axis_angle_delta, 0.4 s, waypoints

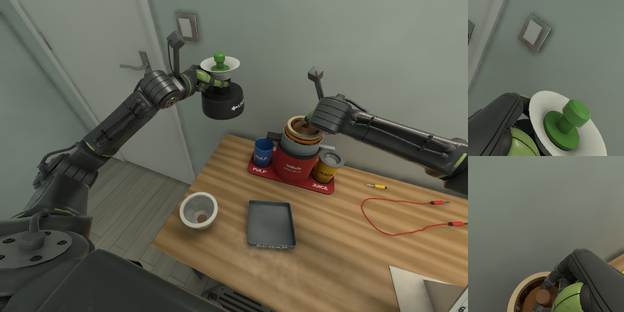R 641 -23 263, 49 46 -74, 68 -73 0, 9, tips 14 28 124, 15 62 126, 7 44 64, -10 41 58, -21 41 52. L 604 270 368, 70 -63 -35, -67 -74 1, 52, tips 15 -13 124, 24 -79 126, 6 -80 125, -10 -43 56, -22 -41 51. Base. Head 21 47. Camera 99 30 614, 64 24 -73, 36 -93 0

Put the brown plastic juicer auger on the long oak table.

right position: -1.2 1.2 7.3; rotation: 0.12 -0.30 0.95 1.6; gripper: 0.0; thumb: 0.3 1.5 -0.4; index: 0.2 -1.5 -0.5; middle: 0.0 0.1 -0.2; ring: -0.1 0.1 -0.1; little: 0.0 0.1 -0.1
left position: -0.1 0.0 0.1; rotation: -0.06 -1.00 -0.05 0.1; gripper: 3.8; thumb: 0.3 -3.2 -0.7; index: -0.1 1.5 -0.2; middle: 0.0 1.6 -0.4; ring: 0.0 0.0 0.0; little: 0.1 0.1 0.1
base: 0.0 0.0 0.0
head: 0.0 -0.1
